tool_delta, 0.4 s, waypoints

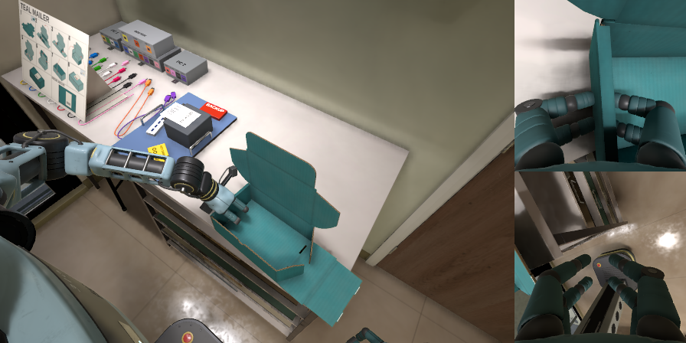R 249 717 53, -22 90 37, 44 43 -79, 23, tips 19 -20 131, 19 19 131, -19 20 131, -19 -19 131. L -34 709 392, 50 87 6, 64 -32 -69, 3, tips 19 7 107, 19 -12 105, -19 -12 105, -19 8 105. Base. Camera 1591, 3 80 61, 100 -3 0

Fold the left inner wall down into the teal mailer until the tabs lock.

R536464456483509521501t500500500i500500500m500500500r500500500 L517500509518503495497t500491493i500514486m500513490r500490494 B500500500
